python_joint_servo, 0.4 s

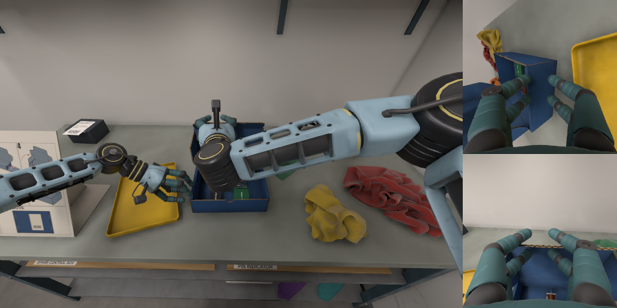R joints 116 12 -110 110 -151 80 21, 565 45 1072, 97 10 -21, 10 -99 -2, 24, tips 19 -19 130, 19 21 132, -19 20 131, -19 -20 131. L joints 88 63 -102 99 -43 53 104, 476 147 883, 1 -77 -64, 0 64 -77, 25, tips 18 20 131, 19 -22 131, -19 -22 131, -19 20 131. Torso joints 619. Base. Camera 137 2 1329, 76 0 -65, 0 -100 0
right.servo_j([2.022, 0.203, -1.925, 1.916, -2.630, 1.398, 0.362])
right.gripper.move(0.024)
right.move_thumb(0.019, -0.019, 0.130)
right.move_index(0.019, 0.021, 0.132)
right.move_middle(-0.019, 0.020, 0.131)
right.move_ring(-0.019, -0.020, 0.131)
left.servo_j([1.535, 1.104, -1.781, 1.733, -0.751, 0.923, 1.808])
left.gripper.move(0.025)
left.move_thumb(0.018, 0.020, 0.131)
left.move_index(0.019, -0.022, 0.131)
left.move_middle(-0.019, -0.022, 0.131)
left.move_ring(-0.019, 0.020, 0.131)
torso.move(0.619)
base.move(0.000, 0.000, 0.000)

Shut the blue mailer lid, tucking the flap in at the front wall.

right.servo_j([2.115, 0.156, -1.853, 1.927, -2.555, 1.510, 0.336])
right.move_thumb(0.018, -0.020, 0.131)
right.move_index(0.019, 0.021, 0.131)
left.servo_j([1.534, 1.098, -1.786, 1.731, -0.759, 0.920, 1.814])
left.gripper.move(0.010)
left.move_index(0.019, -0.015, 0.130)
left.move_middle(-0.019, -0.015, 0.130)
